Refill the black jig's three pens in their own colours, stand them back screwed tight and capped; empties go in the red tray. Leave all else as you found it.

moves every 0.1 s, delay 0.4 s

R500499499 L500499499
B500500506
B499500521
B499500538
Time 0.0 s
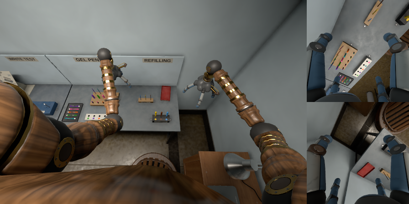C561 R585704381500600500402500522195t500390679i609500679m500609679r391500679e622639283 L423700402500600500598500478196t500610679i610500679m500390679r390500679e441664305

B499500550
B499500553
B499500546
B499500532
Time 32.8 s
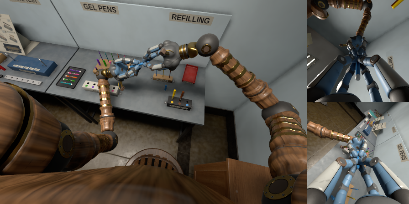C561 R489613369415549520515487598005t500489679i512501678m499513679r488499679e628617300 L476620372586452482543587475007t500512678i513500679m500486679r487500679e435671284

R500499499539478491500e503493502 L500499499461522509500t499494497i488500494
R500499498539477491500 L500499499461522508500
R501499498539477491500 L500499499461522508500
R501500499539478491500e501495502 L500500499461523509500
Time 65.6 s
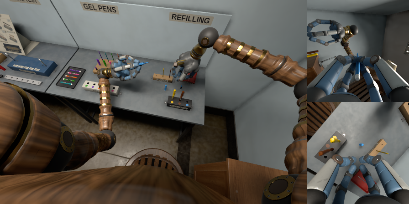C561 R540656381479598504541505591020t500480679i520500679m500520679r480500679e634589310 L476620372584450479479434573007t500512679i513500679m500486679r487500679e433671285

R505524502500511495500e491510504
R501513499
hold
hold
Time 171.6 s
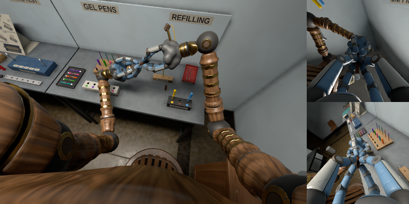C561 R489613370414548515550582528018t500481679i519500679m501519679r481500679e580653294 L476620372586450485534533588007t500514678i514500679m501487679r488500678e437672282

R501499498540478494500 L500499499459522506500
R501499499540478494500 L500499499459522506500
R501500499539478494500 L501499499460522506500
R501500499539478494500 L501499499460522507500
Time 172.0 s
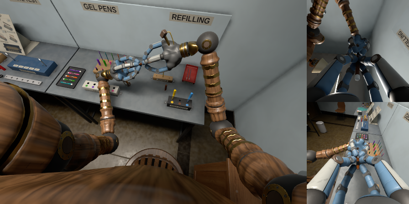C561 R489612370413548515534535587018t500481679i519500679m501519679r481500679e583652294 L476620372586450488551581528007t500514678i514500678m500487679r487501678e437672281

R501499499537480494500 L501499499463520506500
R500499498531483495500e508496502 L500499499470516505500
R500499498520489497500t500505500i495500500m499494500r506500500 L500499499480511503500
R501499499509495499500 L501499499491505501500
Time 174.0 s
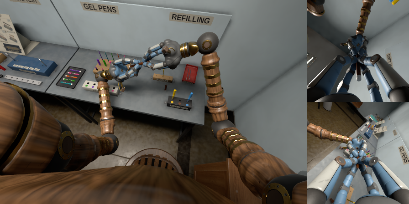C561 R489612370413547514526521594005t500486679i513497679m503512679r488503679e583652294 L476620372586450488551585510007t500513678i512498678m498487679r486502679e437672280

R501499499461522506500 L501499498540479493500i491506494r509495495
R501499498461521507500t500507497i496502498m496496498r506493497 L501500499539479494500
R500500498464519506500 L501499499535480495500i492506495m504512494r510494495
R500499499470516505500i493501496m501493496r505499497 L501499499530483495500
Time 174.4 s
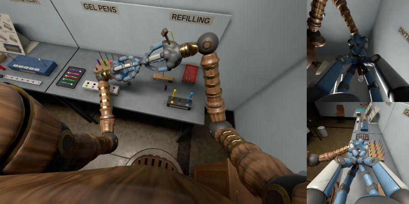C561 R489612370413547514547572552006t500485679i512501678m501510678r489504679e581653293 L476620372585449485545554571006t500513678i510498677m499487679r485503680e436672282

R500499499483510503500 L501499498518490497500
R501500499494504501500 L501499498506497499500i492506496m503512493r510494495
hold
Lt500492496i493505496m501512493r511495494
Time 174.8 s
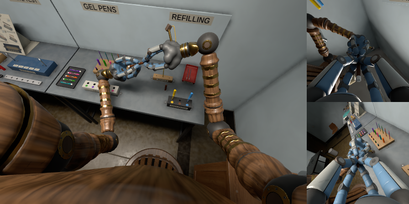C561 R489612370413547514546589493005t500486679i515500680m499511679r489502678e578654293 L476620372585450483521504598006t500513678i511499677m500487680r485502679e436672283

Ri491504496m498492496
hold
Rt500503499i495502498m499496498r502498499 Li493503496m499512493r512498494
Rt500501500i500500499m500499500r500499500
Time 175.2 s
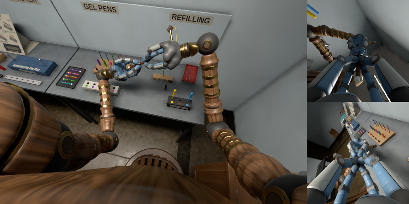C561 R489613370413547515545588487005t500486679i515499679m502511679r490504677e578654293 L476620372585450483519499598006t500513678i511501678m502487679r485499679e436672283

Rt500499500i501500500m500501500r499500500 Lt500494496i495502497m498511494r510498494
Rt500499500i502500500m500502500r499500500 Lt500495497i497501498m498509495r508498495
Rt500498499i502500499m500502499r498500499 Lm497509495r509499495
Rt500497500i503500500m500503500r497500500
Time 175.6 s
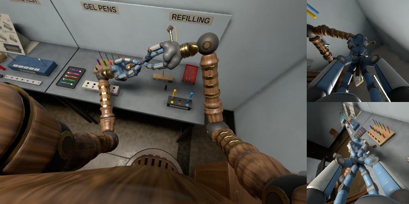C561 R489613370413547515545588487007t500486680i515499680m502512679r490504678e578654293 L476620372585450483519499598006t500513678i511501678m502487679r485499679e436672283

Rt500496500i504500500m500504500r496500500 Li496500498m496509495
Rt500498500i502500500m499505500r496498501
Rr496497501
Ri499501500m499502500r497497501 Li496500498m496510494
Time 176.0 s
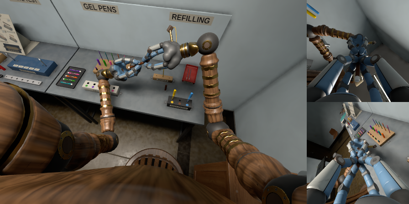C561 R489613370413547515545588487011t500483679i518499679m502514679r487504677e578654293 L476620372585451483519499598006t500513678i512501678m502487680r485499679e436672283

R500499498506497499500r498498501 L500499499495503501500m496511494r510500495
R500499498517490497500m499500500 L500499499484509503500
R501499499528485495500r499499500 L501499499473515505500t500494496r511499494
R501499499535481494500e509497501 L501499499465519506500t500493496i494499497m496513493r512499493
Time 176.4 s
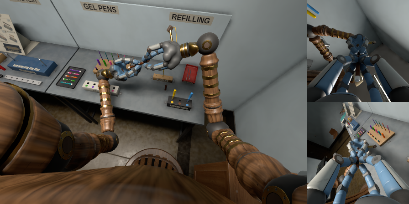C561 R489613370413547515545588487018t500481679i519499679m501519679r483502678e578654293 L476620372585451483519499598006t500513678i512501678m501487680r485499679e436672283

R501499498539479494500 L501499498461521507500r513499493
R501499498540479494500 L501499498460522507500m495513492
R501499498540479493500 L500499499460522506500r512499493
R500498499540478493500 L500499499461521506500
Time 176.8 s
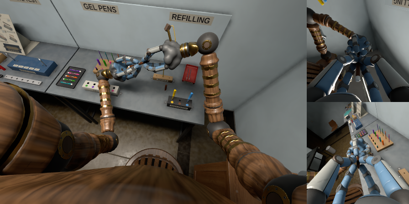C561 R489613370413547515549578539018t500481679i519500679m500519679r482500679e580654293 L476620372585450485540544581006t500513678i512500678m501487679r485500679e436672282

R500499499540478493500 L500499499461521507500
R501499499539479493500e509496502 L500499499460522507500
R501499499539479493500 L501499499460522506500
R501499499539478493500 L501499499461521506500
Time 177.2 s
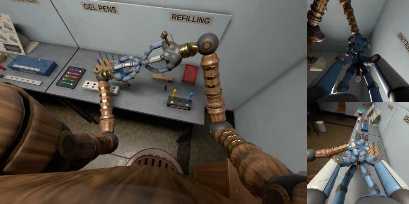C561 R489612370413547515536540584018t500481679i519500679m500519679r482500679e582653293 L476620372585450487552579533006t500513678i511500678m500487679r485500679e436672281

R501499499536480494500 L500499498464519506500
R500499498531483495500t500503499i497500499m500499500r501500500 L500499498470517505500i496499498m495513493
R500499498519489497500t500506499i494500499m500495500r504500500 L501499499481511503500
R501499499507496499500i495500500
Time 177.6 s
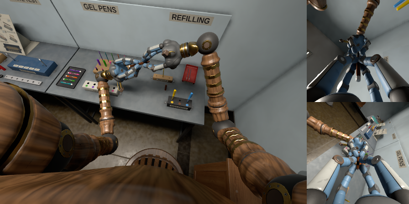C561 R489613370413547515505480598018t500481679i519500679m500519679r482500679e586651294 L476620373586451489543583464006t500513678i511500678m500487679r485500679e436672280

Rt500504500i495500500m500495500r505500500
Rt500504500i495500500m500495500r505500500
Rt500499500i495500500m500499500r500500499
Rt500501500i498500499m500497499r503500499
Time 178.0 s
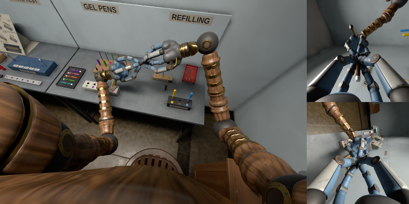C561 R489613370413547514488451586009t500486679i514500679m500515679r484500679e587651294 L476620373587452489530569435006t500513678i511499678m499487679r485501679e436672280

Rt500505497i494500496m500493496r507500496
R500500498499501500500t500505498i495500497m500494497 L501499498501500500500i497501498r513498492
R500500498490506502500i495500497 L501499498510495499500
R500499499478512504500r506500497 L500499499522488497500
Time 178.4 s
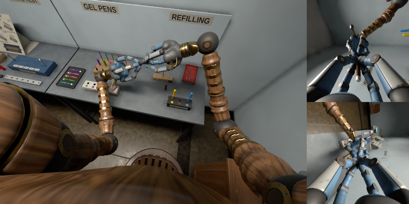C561 R489612370413547514488452587008t500486679i512500680m500514680r485500679e587651294 L476620373587452489530569435006t500513678i511499678m499487679r485501679e436672280

R500499499469516505500t500504498m499494497r506499497e498500501 L500499499531483495500
R500499499464520506500i494501497r507498497 L501499499537480493500r513496493
R501499499461521507500t500505497i493502496m497493496r508498496 L501499498539479493500
R500499498460521507500i493503496r508497496 L500499498540478493500i496503498m499514492r513494493
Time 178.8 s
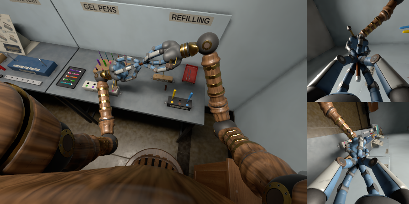C561 R489613370413547515498467594006t500487679i512499679m501513679r486501679e586652294 L476620373587452489537578450006t500513678i512499678m498487679r485502678e436672280

R500500498460522507500i494504496m495493496r507496496 L500499499540478493500
R500500498461522507500i494505497r508495496 L500499499540478494500t499494497i494503498m503514492
R501499499461522507500i495505497r508494496e497502499 L501499499540478494500
R501499499460522507500 L501500499540479493500t499495497i490505495m506514492r509493495
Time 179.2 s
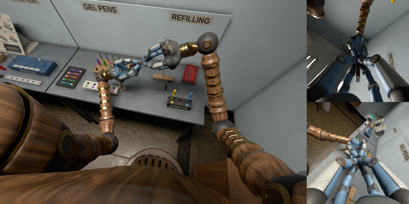C561 R489613370413547514528525593005t500488679i511498679m502513679r486502679e583652294 L476620372585449487552584514006t500512678i513498678m495487679r487502678e436672280

R501499499460522507500 L501500499539479493500t499495497m508512493r506495496
R500499499462521506500 L501499499538479494500t499494497i487506493m506510495r506499497
R500499498466518506500 L500499498534481494500
R501499498474514505500 L501499498527485495500
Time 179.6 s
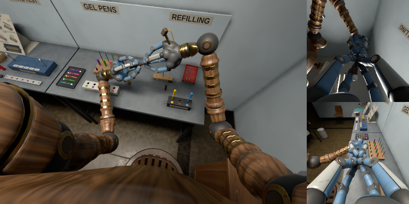C561 R489613370413547515548574547005t500488679i511499679m502513679r486502679e581654293 L476620372585449484544550574002t500512677i517496681m494490678r491501676e437672282

R501500498486508502500 L501499499514492498500
Rt500505498i497502499m495497499r506496497 Lt499493496i487509493m505505497r505498497
hold
Rt500506497i496501498m495496498r508496496 L500500498500500500500
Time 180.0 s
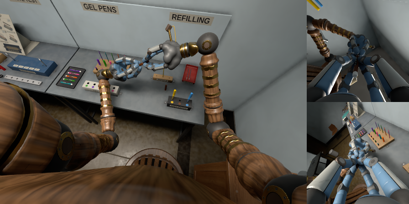C561 R489613370413547515546588489005t500487679i511501678m503511678r486501679e578654293 L476620372585450482520500598000t500513678i517495680m495493676r492502675e437671283

Rt500505497r506498497 Lt500495497i491504495m504503498r503499498
Ri496500498 L501499499t500499499i498501499m501501499r501500499
Lt500501500i501500500m500499500r499500500
Lt500501500i501501500m500499500r498500500
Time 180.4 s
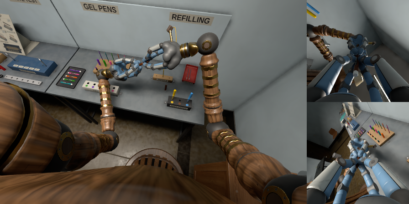C561 R489613370413547515546588487006t500487679i512501679m501513679r486500679e578654293 L476620372585451483520499598001t500514679i517496680m496493676r492502675e437671284

Lt500502500i502501500m500498500r498500500
Lt500502500i502501500m501497500r497500500
Lt500505500i505502499m501493500r494498501
Li503503499m503492501r493497502
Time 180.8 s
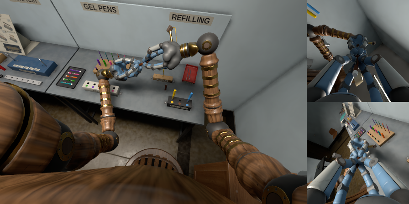C561 R489613370413547515546588488006t500487679i512501679m501513679r486499679e578654293 L476620372585451483520499598004t500515679i518495681m495492676r491502675e437671284

Ri496498498r506500496 Li501503499m503493501r493497503
Lm503495501r495498502
R503498499 Li499501499
R509494497 Lr498500501
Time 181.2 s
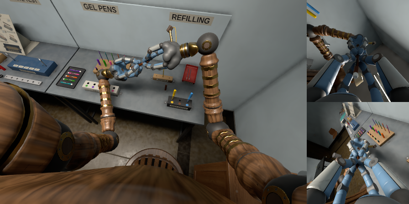C561 R489613370413547515546588488006t500487679i512501679m500513679r486499680e578654293 L476620372585451483520499598018t500520679i522498680m498483678r484501677e437671284

R519489495 Li499501500
R533481492 Li500501500
R544477490501499499500e523490506
R550480488503497492500i496498498r507501497e529484511
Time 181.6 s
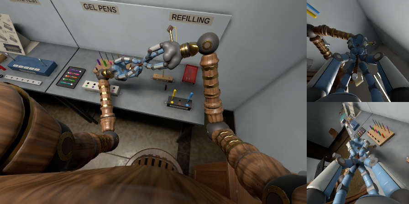C561 R491612370413547515546588487006t500487679i512500679m500513679r486499679e579654293 L476620372585451483520499598022t500521679i521499679m500480678r480500679e437671284

R548489486506494485500t500506497i495498498m498494497r508501497e534476516
R537502487508490477500i494498497r509500496e544468518 L500499499499502500500
R527513488509487472500e553459518 L500500499498503500500
R523517489508486471500e556452516
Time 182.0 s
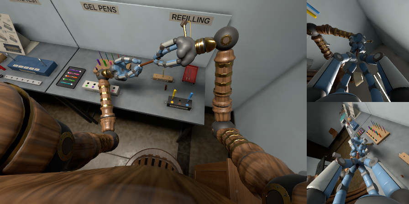C561 R511603365417553515553585492006t500487679i512500679m500513679r485500679e587650295 L476620372585451483520499598022t500521679i521500679m500479678r480500679e437671284

R523518489506485472500e551449515
R524518488505483473500e534455516
R523518488504482473500e519462517
R521518488502482472500e519456517
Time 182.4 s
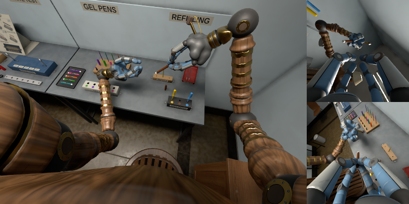C561 R523609361438578511578561511006t500488679i511500679m500513679r486500679e609634301 L476620372585450481522501597022t500521679i521500679m500479678r480500679e437671284

R521521489500482473500e525446515
R519534490499484477500t500504497i497498498m498496497r506501496e527447508
R515546492498487482500t500505497i496498498m498495497r507501496e524454503
R509551495499493490500t500506497i495498497m497494497e521464498
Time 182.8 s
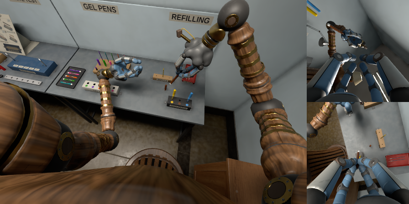C561 R534619356473596505590523537006t500488679i511500679m500513679r486500679e621615308 L476620372585450481522501597022t500521679i521500679m500479678r480500679e437671284

R504549497499498497500i494499497r508500496e517474495
R501536498m498493497e512481496
R499521499e508485498
R499509499r508499496e504492499
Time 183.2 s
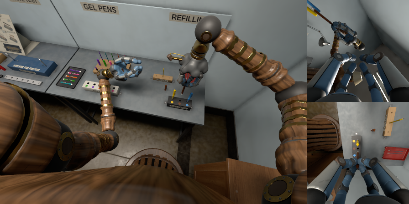C561 R542638353500600500584500554006t500488679i512499679m500513679r486500679e632595310 L476620372585450481522501597022t500521679i521500679m500479678r480500679e437671284

hold
Rt500505497i495499497m498494497r507499497
Rt500504497i496499498m498495497r506500497
hold
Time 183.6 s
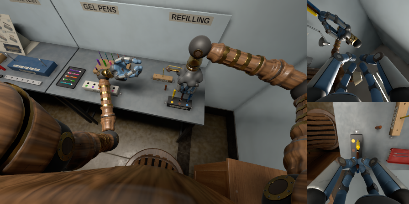C561 R542649353500600500584500554006t500488679i512500679m500513679r486500679e635588309 L476620372585450481522501597022t500521679i521500679m500479678r480500679e437671284

hold
R499500499t500505498
hold
R499499499
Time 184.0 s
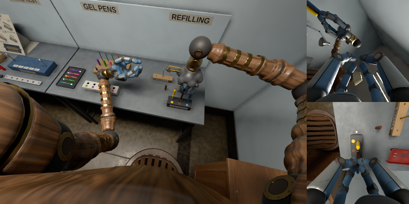C561 R542649353500600500584500554006t500487678i512500679m500513679r486500679e636588309 L476620372585450481522501597022t500521679i521500679m500479678r480500679e437671284

hold
hold
R500500499
R500504500500500501500
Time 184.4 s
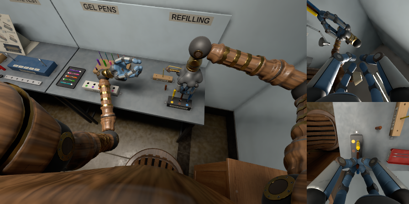C561 R541649353500600500584500554006t500488679i512500679m500513679r486500679e635588309 L476620372585450481522501597022t500521679i521500679m500479678r480500679e437671284

R499509500500500502500
R500516500
R500522499500500501500
R500522498
R500517499t500503498i497500498m499497498r505499498
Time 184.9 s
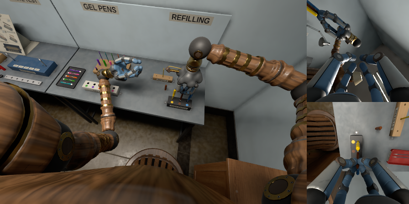C561 R541652353499600499584502554006t500488679i512500679m500513679r486500679e636590308 L476620372585450481522501597022t500521679i521500679m500479678r480500679e437671284

R500509499t500501499i499500499m500499499r502500499
Rt500499500i501500500m500501500r499500500e500498501
Rt500499500i501500500m500501500r499500500
Rt500498500i502500500m500502500r498500500
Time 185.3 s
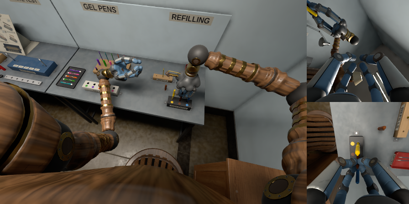C561 R541661353498600499584502554006t500488679i512500679m500513679r486500679e635595306 L476620372585450481522501597022t500521679i521500679m500479678r480500679e437671284

Rt500498500i502500500m500503500r497500500
Rt500495500i506500500m500505500r494500500
Rt500495500i506500500m500505500r496500500
hold
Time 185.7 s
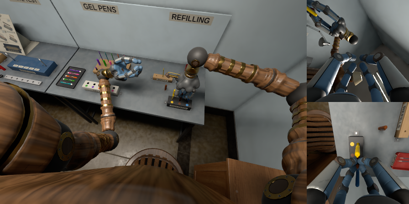C561 R541661353498600499584502554010t500486679i514500679m500515679r485500679e636595306 L476620372585450481522501597022t500521679i521500679m500479678r480500679e437671284

hold
R499498499
R499492499
R500483499
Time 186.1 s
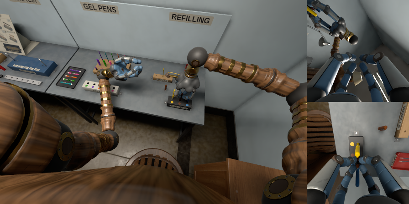C561 R541661353498600499584502554020t500480679i520500679m500520679r480500679e636595306 L476620372585450481522501597022t500521679i521500679m500479678r480500679e437671284

R500468500
R497458503e497477511
R486466516e484478522
R475483531500500499500e471486530
R469502540e463496532
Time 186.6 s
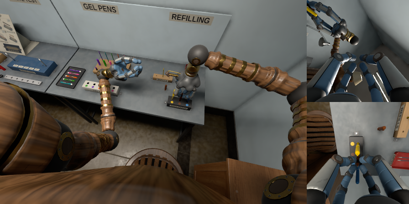C561 R541656353498600499584502554021t500480679i520500679m500521679r480500679e636591307 L476620372585450481522501597022t500521679i521500679m500479678r480500679e437671284

R467516542500500499500e461503529
R468526540501500499500e459508526
R472531536e461511521
R481539524e473517511
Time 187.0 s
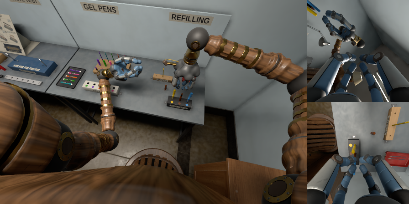C561 R534645363498600499584502554021t500480679i520500679m500521679r480500679e625585319 L476620372585450481522501597022t500521679i521500679m500479678r480500679e437671285

R491544512502500500500e485521502
R498536504e493518498
R500523500
R501511499 L501499498
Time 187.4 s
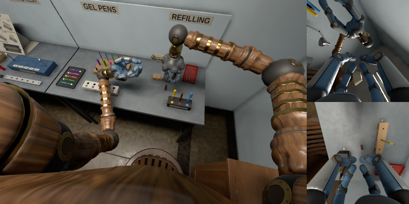C561 R521657380500600498584501554021t500480679i520500679m500521679r480500679e610589327 L476620372585450481522501597022t500521679i521500679m500479678r480500679e437671284

hold
hold
R500499498
R500500499
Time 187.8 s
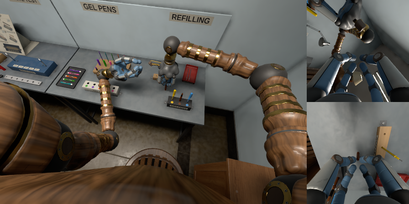C561 R519670382500600499584500554021t500480679i520500679m500521679r480500679e607595327 L476620372585450481522501597022t500521679i521500679m500479678r480500679e437671284

R501504499
R501509499
R500515499
R500519500
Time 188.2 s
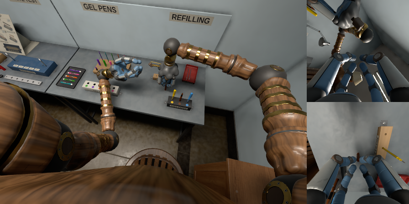C561 R519671382500600500584500554021t500480679i520500679m500521679r480500679e608595327 L476620372585450481522501597022t500521679i521500679m500479678r480500679e437671284

R500517499
R501512499t500503500i497500500m500497500r504500500e497504500
R501506499t500505500i494500500m500494500r506500500
Rt500505500r506500500
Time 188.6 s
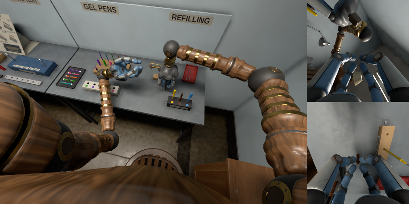C561 R519676382500600500584500554021t500480679i520500679m500521679r480500679e607599326 L476620372585450481522501597022t500521679i521500679m500479678r480500679e437671284

Rt500505500i494500499m500494499r507500499
Rt500505500i494500499m500494499r507500499
Rt500502499i496500498m500496498r505500498
Rt500505496i492500495m500492495r509500494
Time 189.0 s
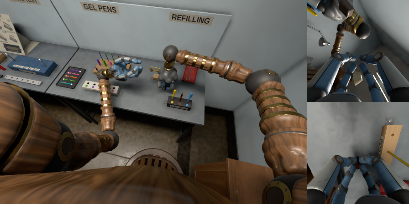C561 R520681382500600500584500554014t500484679i517500680m500517679r484500680e606600325 L476620372585450481522501597022t500521679i521500679m500479678r480500679e437671284

Rt500508494i487500492m500487492r513500491
R500498499m500488493
R500490499t500507496i488501493r512500493
R500479499
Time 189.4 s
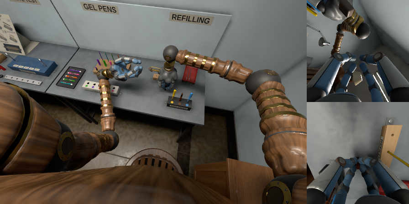C561 R520681382500600500584500554010t500486680i515500680m500515680r486500681e607600325 L476620372585450481522501597022t500521679i521500679m500479678r480500679e437671284

R500463499e503482505
R501449498e504474507
R501439498e504470507
R504438495e504470506
